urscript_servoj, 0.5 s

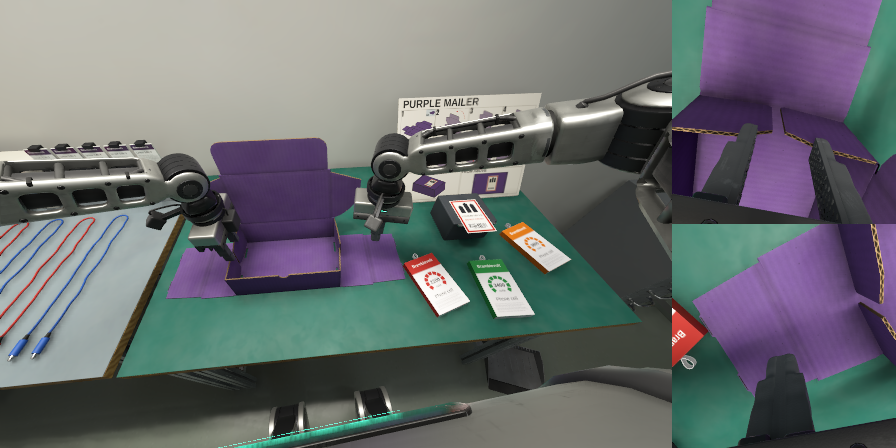R joints 91 38 -111 104 86 -70 83, 421 -155 97, 0 0 -100, 29 96 0, 0. L joints 89 41 -110 100 82 -68 -33, 447 182 85, 6 0 -100, 100 -7 6, 41. Torso joints 432. Base. Head -9 50. Camera 113 -13 521, 64 -10 -76, -15 -99 0
servoj([1.5939, 0.6683, -1.9411, 1.8096, 1.5037, -1.2264, 1.4412]) # right
rq_move(255) # right
servoj([1.5524, 0.7227, -1.9252, 1.7506, 1.4372, -1.1860, -0.5789]) # left
rq_move(160) # left
set_torso([0.432])
set_base([0.000, 0.000, 0.0000])
set_head([-0.1552, 0.8709])

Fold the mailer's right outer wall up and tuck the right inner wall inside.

servoj([1.5045, 0.8437, -2.0236, 1.7442, 1.4248, -1.1069, 1.3514]) # right
servoj([1.5274, 0.7083, -1.9340, 1.7126, 1.4451, -1.1730, -0.6019]) # left
rq_move(156) # left
set_torso([0.431])
set_base([0.000, 0.000, 0.0001])
